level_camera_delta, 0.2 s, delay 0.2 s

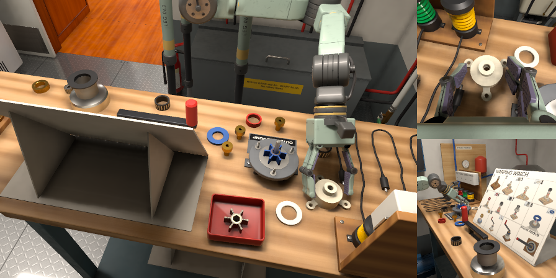R 266 556 334, 3 69 -72, -100 0 -3, 72. Base. Camera 587, 1 77 64, 100 -2 0

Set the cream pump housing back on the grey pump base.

R500500500501500500476 B500500500
